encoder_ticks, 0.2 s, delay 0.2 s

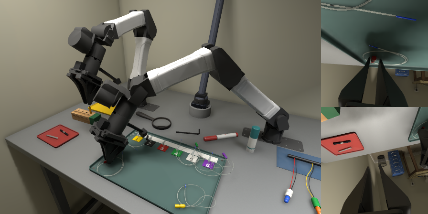R joints -2 -20 122 40 90 0, 361 -309 140, 62 -1 -78, 3 100 1, 19. L joints 52 52 59 31 108 22, 450 -145 14, 60 -26 -76, 41 91 1, 18. Camera 751 217 422, -77 -44 -46, -49 87 -1
2027,1824,3432,2498,3067,2048,19,2645,2640,2724,2406,3281,2294,18

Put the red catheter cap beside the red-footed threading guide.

2027,1824,3432,2498,3067,2048,19,2646,2641,2729,2389,3285,2297,18
